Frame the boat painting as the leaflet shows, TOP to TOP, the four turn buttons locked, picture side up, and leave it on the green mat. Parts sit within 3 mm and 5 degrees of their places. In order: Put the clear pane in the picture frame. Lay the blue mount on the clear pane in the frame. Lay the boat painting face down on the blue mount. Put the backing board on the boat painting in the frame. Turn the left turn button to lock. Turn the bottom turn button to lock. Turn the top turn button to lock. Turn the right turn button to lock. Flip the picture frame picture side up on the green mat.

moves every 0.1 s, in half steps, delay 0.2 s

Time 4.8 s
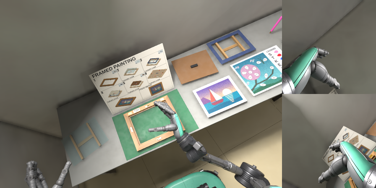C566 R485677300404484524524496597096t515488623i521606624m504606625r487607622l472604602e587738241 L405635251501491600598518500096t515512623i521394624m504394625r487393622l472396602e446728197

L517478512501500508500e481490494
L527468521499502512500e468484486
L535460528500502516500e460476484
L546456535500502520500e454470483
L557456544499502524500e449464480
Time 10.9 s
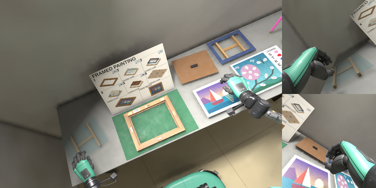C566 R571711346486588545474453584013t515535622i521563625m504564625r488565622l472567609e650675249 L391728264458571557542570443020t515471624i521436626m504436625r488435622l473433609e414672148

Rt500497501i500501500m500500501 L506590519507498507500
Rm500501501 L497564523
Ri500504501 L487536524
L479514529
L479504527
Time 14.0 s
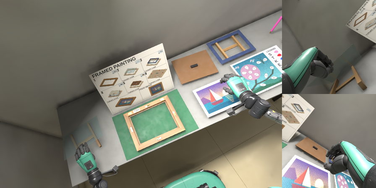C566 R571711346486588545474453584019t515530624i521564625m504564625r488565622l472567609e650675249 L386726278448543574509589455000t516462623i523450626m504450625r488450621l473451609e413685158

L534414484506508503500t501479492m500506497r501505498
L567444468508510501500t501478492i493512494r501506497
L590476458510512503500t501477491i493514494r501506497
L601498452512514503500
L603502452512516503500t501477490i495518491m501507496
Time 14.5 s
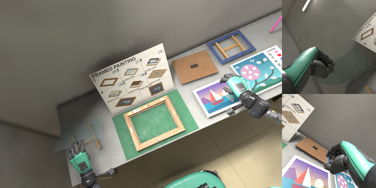C566 R571711346486588545474453584019t515530624i521564625m504564625r488565622l472567609e650675249 L394707276453535581501592460000t516463624i525452625m504450625r487449622l473451609e414675150

L606504460510514503500
L609504469510512503500t502476489i497521490m501507496
L611504487508510503500
L613506503506508501500t503474488m500508496r501504498
L613508519504506502500
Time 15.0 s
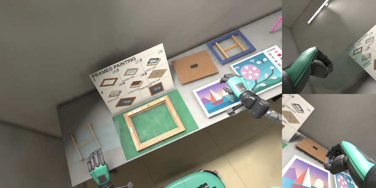C566 R571711346486588545474453584019t515530624i521564625m504564625r488565622l472567609e650675249 L421707266462526589494595469000t516461623i521450626m505451625r488451621l473451609e414674149

L610510532t503472486i497522489m500508495e496572555
L607508538
L607506542
L605510542
L605508542
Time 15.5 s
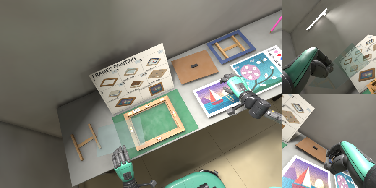C566 R571711346486588545474453584019t515530624i521564625m504564625r488565622l472567609e650675249 L450709273465524590493596472000t516461623i521450625m504451624r488452620l473451609e414693162

L605508542e540582584
L607508542e550576587
L605508542e560572586
L599506539e563562575
L563504523e544536547
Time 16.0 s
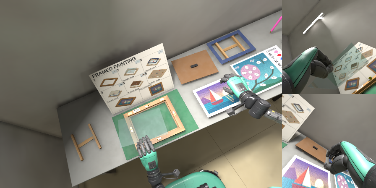C566 R571711346486588545474453584019t515530624i521564625m504564625r488565622l472567609e650675249 L477711284465524590492596472000t515461623i520450625m504451624r488452620l473451609e426714184

R500498500 L525500509
hold
L498498498
hold
Lt502472487i498522489m501508495
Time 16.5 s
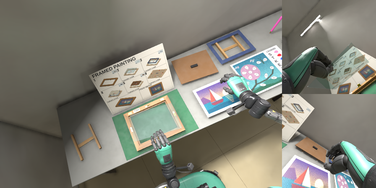C566 R571711346486588545474453584019t515530624i521564625m504564625r488565622l472567609e650675249 L488712288465524590492596471000t516461623i520450625m504451624r488452620l473451609e431719190

L499504508497496494500
L495516523490488487500
L492526533484482484500
L492528533484482486500
L495528525489488489500
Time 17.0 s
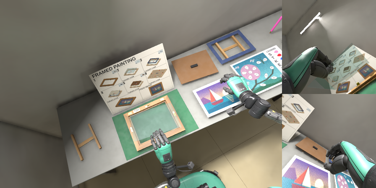C566 R571711346486588545474453584019t515530624i521564625m504564625r488565622l472567609e650675249 L487715291462530587500594467000t515462623i521450625m502452624r488452620l473451609e435721193

L497528512495494494500
L494522503
L488512497
L488506497500500502500
L496510500497500506500e494494503
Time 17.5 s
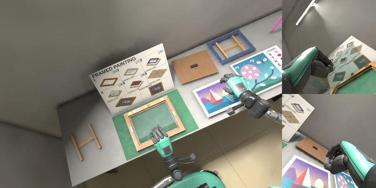C566 R571711346486588545474453584019t515530624i521564625m504564625r488565622l472567609e650675249 L485722295458539582508592461000t515462623i521450625m502452624r488452620l473451609e438724194

L505516506495500511500t501472487m503509495
L507518509495500513500
L506516513497500510500
L502510520501500506500m497507496
L502508516500500498500t500485495i499511496m498504498r500502499
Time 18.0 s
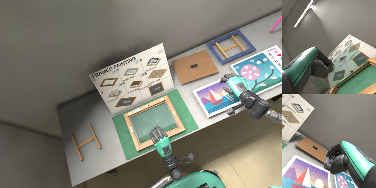C566 R571711346486588545474453584019t515530624i521564625m504564625r488565622l472567609e650675249 L485725296455538581502591458000t516462623i521451625m508451624r488452620l473451609e439724195

L506510499493500491500t501500500i500501500m501500500r500499500
L507514489486500485500t500501500i500499500m502499500l500499500
L505516487484500486500t500501500i500498501m501498500r500497500l500498500
L501516492482498486500t499498500i499501500m500501500r500499500l500499500
L502516496482498486500t499499500i499500500m500499500r500498500l500499500
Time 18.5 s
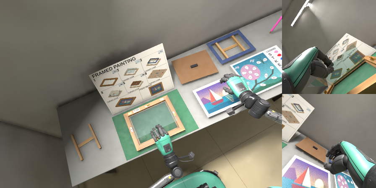C566 R571711346486588545474453584019t515530624i521564625m504564625r488565622l472567609e650675249 L486729297457545579507588453000t516464624i522449626m508450625r488452620l473450609e440725195

L502516498484500484500t499505499i499491499m501492500r500491501l500493500e500498500
L500516500484500484500t499510499i500484499m498490500r500489501l500484500
L496516500484500484500t499505499i500490499m498493500r500492501l500490500
L498516500484500484500t500508500i500490500m497492501r500491501l500490500
L496514500484500486500t500506500m499493500r500493500l500494500
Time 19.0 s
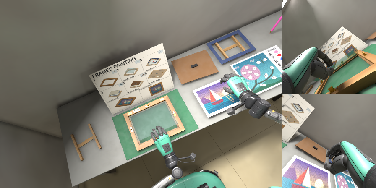C566 R571711346486588545474453584019t515530624i521564625m504564625r488565622l472567609e650675249 L486734296464561570518579441015t515471624i521440625m507442625r488442621l473439610e440725194

L496514502482500486500t500510500i500493500m498490500r500490500l500492500
L496512502482500484500m499494500l500494500
L496510504484500484500t500509500i500494500m499493500r500493500l500493500
L498504502488500487500t500508500i500494500m499494500r500494500l500494500
L500498498493500495500t501507500i500495500m499494500r500495500l500494500
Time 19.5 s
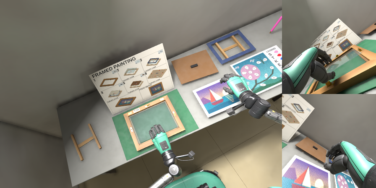C566 R571711346486588545474453584019t515530624i521564625m504564625r488565622l472567609e650675249 L486738297474575560528566430036t515482624i521431625m505431625r488430621l473429609e440725194

L501494494t501507499i500494500m500494500r500494500l500494500
L501494494t501506500
L503494494t500507500i500495500m500495500r500495500l500495500
L503494494
L503496494t499507500i500495500m500495500r500495500l500495500
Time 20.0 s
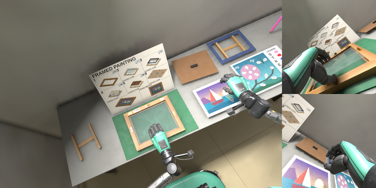C566 R571711346486588545474453584019t515530624i521564625m504564625r488565622l472567609e650675249 L486738296477579557531562427053t516491623i521423625m504423625r488422621l473420610e440725194

L503496494
L501496492t500508500i500495500m500495500r500495500l500497500
L501498492l500497500e496496502
L502498496t500505500
Lt500501500
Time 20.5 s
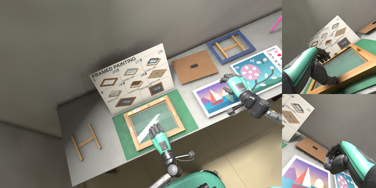C566 R571711346486588545474453584019t515530624i521564625m504564625r488565622l472567609e650675249 L487737294477579557531562427066t515498624i521416625m504416625r488416621l473414610e440725194

Lt499500500l500499500
Lt500499500l500498499
Lt500498500
L499478494t500497500
L500438484t500496500l499498499
L481418476500498498500t500493500i500502500m500502500r500502500l499501499
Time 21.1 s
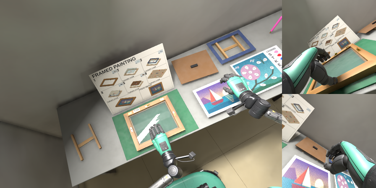C566 R571711346486588545474453584019t515530624i521564625m504564625r488565622l472567609e650675249 L487736294477579557531561427067t515497624i521415625m504415625r488415621l473413610e440725194

L447430474498498498500t500497500i500501500m500500501l499501499e458468483
L415456477496498498500t500490500i500506500m500503500r500505500l499503499e439456461
L399472483494498499500t500497500i500503500m500502500r500502500l499496499e436450447
L396482486494498497500t500494500i500505500m500505500r500505500l499500498e441446438
L396484486494496497500t500496500i500503500m500505500l500501499e444440434
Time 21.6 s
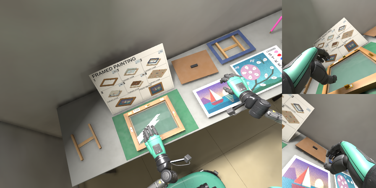C566 R571711346486588545474453584019t515530624i521564625m504564625r488565622l472567609e650675249 L475721288477580555532560427057t515489624i521418625m504416625r488418621l473417611e429716188

L395484484i500505500m500505500r500505500l500508499e450434431
L394484484496496498500t500496500i500504500m500505500r500504500l500504500
L394486484494498497500t500496500i500505500m500505500r500505500l500505500
L394486486494498497500t500496500i500504500m500505500r500504500l500504500
L395486484494496499500t500496500i500504500m500505500r500505500l500504500
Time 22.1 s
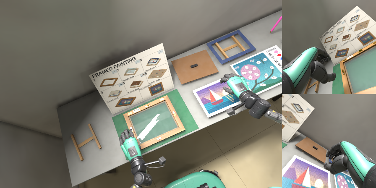C566 R571711346486588545474453584019t515530624i521564625m504564625r488565622l472567609e650675249 L448717284477583550536555425044t515484624i521424625m504424625r488424621l473421609e416700171

L395486484494496499500t500496500i500504500m500504500l500505500
L395484484494498499500i500504500m500505500r500505500l500505500
L394484486496498496500t500496500i500504500m500504500l500505500
L394486486496496496500i500504500m500505500r500504500l500505500
L394486484496496498500t500496500i500504500m500504500r500504500l500504500
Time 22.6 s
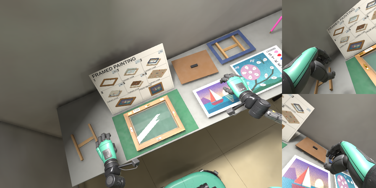C566 R571711346486588545474453584019t515530624i521564625m504564625r488565622l472567609e650675249 L421714280478587545538550422032t515478624i521431625m504431625r488430621l473428609e413682157

L418488487496498498500t500496500i500503500
L457492493t499496500i500502500
Lt500498500i500499500
Lt500494499i500503500m500502500
Lt500499500i500501500m499500500
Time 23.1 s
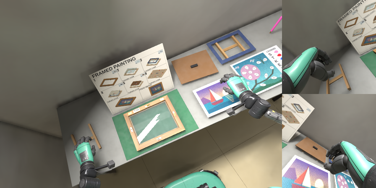C566 R571711346486588545474453584019t515530624i521564625m504564625r488565622l472567609e650675249 L402711277480588542541547422022t515473624i521435625m504436625r488435621l473433609e413675153

Lt500497500i500502500m500501500
Lt500501501i500499500m500499500
B501494500
B502483500
B503469500
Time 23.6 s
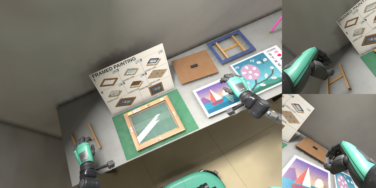C566 R571711346486588545474453584019t515530624i521564625m504564625r488565622l472567609e651675249 L402712278479588542541547422019t515471625i521436625m504436625r488435621l473433609e413675153

B504458500
B505448500
B506441500
B507437500
B507436500
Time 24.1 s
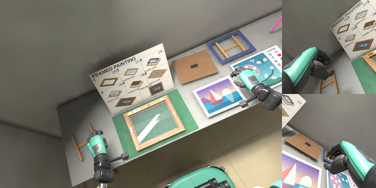C566 R591711357486588545474453584019t515530624i521564625m504564625r488565622l472567609e670675260 L422711288479588542541547422020t515471625i521436625m504436625r488435621l473433609e433675164

B507437501
L500498500 B506440501
B505446500
B504455499
B504466500
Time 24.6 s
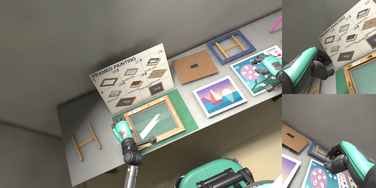C566 R619711372486588544474453584019t515530624i521564625m504564625r488565622l472567609e698675275 L450711303479588542541547422020t515471625i521436625m504436625r488435621l473433609e461675178

L496502496500500500500 B503478500
hold
hold
hold
hold
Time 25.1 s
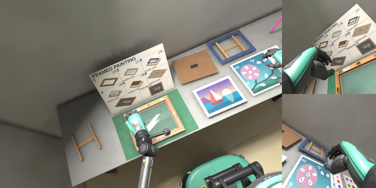C566 R628711377486588544474453585019t515530624i521564625m504564625r488565622l472567609e707675279 L459711308479588542541547422020t515471625i521436625m504436625r488435621l473433609e470675183

hold
hold
R496518539510496503500
R490536576521494508500
R489550596525492509500
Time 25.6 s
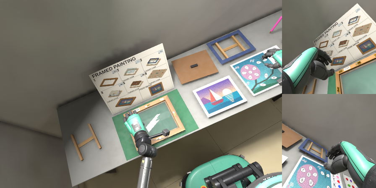C566 R628712379485587547474451583019t515530624i521564625m504564625r488565622l472567609e706678280 L459711308479588542541547422020t515471625i521436625m504436625r488435621l473433609e470675183

R491550598525492509500
R491548598525494509500
R492546589525494509500
R494532557517496506500
R497514523
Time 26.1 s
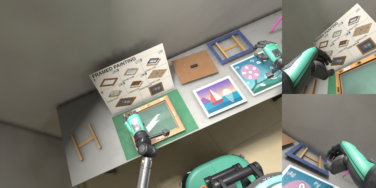C566 R625724404475574562473433569019t515530624i521564625m504564625r488565622l472567609e692702288 L459711308479588542541547422020t515471625i521436625m504436625r488435621l473433609e470675183

hold
hold
hold
hold
R487526512489500495500
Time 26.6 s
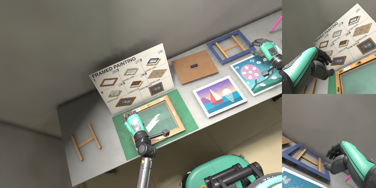C566 R625725407474572564474431567019t515530624i521564625m504564625r488565622l472567609e690705288 L459711308479588542541547422020t515471625i521436625m504436625r488435621l473433609e469675183

R474554523479500488500
R469566532472502485500
R471566529470502487500
R480558522477500491500
R490548517485500494500
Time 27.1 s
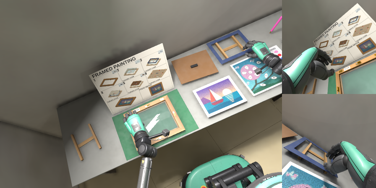C566 R619738412480584550469446578019t515530624i521564625m504564625r488565622l472567609e682700298 L459711308479588542541547422020t515471625i521436625m504436625r488435621l473433609e469675183

R492528517496500496500
R490512521504500502500
R491510513515500506500
R496514502525500509500
R496512504532500513500
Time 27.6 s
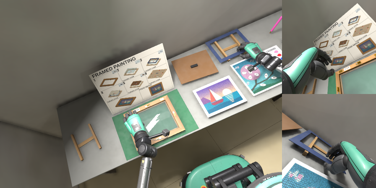C566 R617746416481585549469448579019t515530624i521564625m504564625r488565622l472567609e675702302 L459711308479588542541547422020t515471625i521436625m504436625r488435621l473433609e470675183

R497506512534500514500
R499508510523500509500t500499501
Rt500498501
R502504502
Rt499499501i500498500m500497500r500497500l500497500
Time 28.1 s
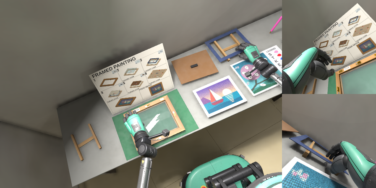C566 R616747418474572565473430567016t516533624i521564625m504564625r488565622l472567609e668716295 L459711308479588542541547422020t515471625i521436625m504436625r488435621l473433609e470675183

Rt499502501i500495500m500495500r500495500l500495500
Rt499503500m500494500r500495500l500495500
Rt499503500i500495500m500494500r500495500l500494500
Rt499499500i500495500m500499499r500495500l500494500
Rt500506498i500497499m500497498r500495500l500495500
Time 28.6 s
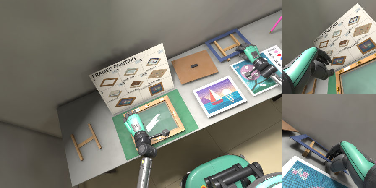C566 R616747419475572565473430567009t516536624i521560626m504560626r488559622l472561609e667717295 L459711308479588542541547422020t515471625i521436625m504436625r488435621l473433609e470675183

Rt502518493i499491496m500494497
Rt503530486i499485493m500491496r500495498
Rt504530486i499484493m501490496r501494498
Rt503524488i499483492m501490495r501494497
Rt502521490i499483493m501489495
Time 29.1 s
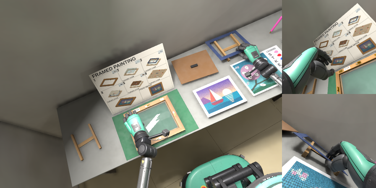C566 R616747419475571565473430566000t516543621i521559625m504559625r487557622l472556609e667717295 L459711308479588542541547422020t515471625i521436625m504436625r488435621l473433609e470675183

hold
hold
R498476502510500499500
R496450504526496499500
R495436507534492498500t501517492i500483493r500497499l500499500
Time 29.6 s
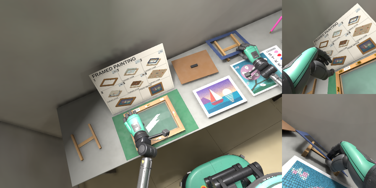C566 R616746419475569568473428564000t516546620i519557624m504556624r488554620l472556609e666718294 L459711308479588542541547422020t515471625i521436625m504436625r488435621l473433609e470675183

R495434509534490498500m500492496
R494434515532486500500t503519490i501485494m500496498r500500501l500498500
R492436521532484502500
R493432523528484503500t504520490m500497499
R492424521523484503500i499484493m500496499r500499500l500499500
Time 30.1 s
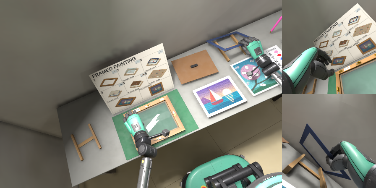C566 R614729422468547582467413537000t516550619i521556625m504551622r488552620l472555609e662719295 L459711308479588542541547422020t515471625i521436625m504436625r488435621l473433609e469675183

R497408512512490503500r500499499
R498404504i497483493m501496499l500498500
R500432498t503518490r500499500
R500472498
Rt503518490i500481492m500497498
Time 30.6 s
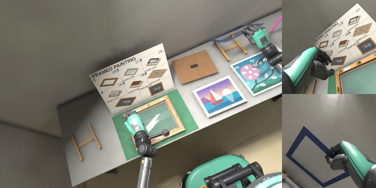C566 R613708425461538584466409525000t516551619i520557625m505550623r488551620l472553610e665711300 L459711308479588542541547422020t515471625i521436625m504436625r488435621l473433609e470675183

Rr500499500
B500501500
Rt502518490m500496499l501499500 B498506500
Rr500499500l502497499 B495515500
B492525500
